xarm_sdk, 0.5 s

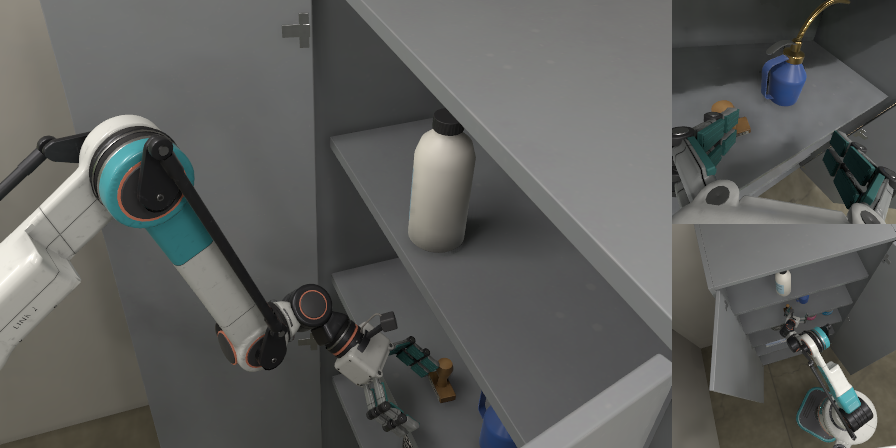R 571 -487 68, 8 -81 -57, -100 -10 0, 120. Camera -159 -683 1050, 70 34 -63, 44 -90 0
arm.set_servo_cartesian([570.9, -486.8, 68.2, 179.6, -54.9, -84.2])
arm.set_gripper_position(848)

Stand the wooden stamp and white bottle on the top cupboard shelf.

arm.set_servo_cartesian([611.2, -457.2, 79.1, 179.5, -54.9, -84.2])
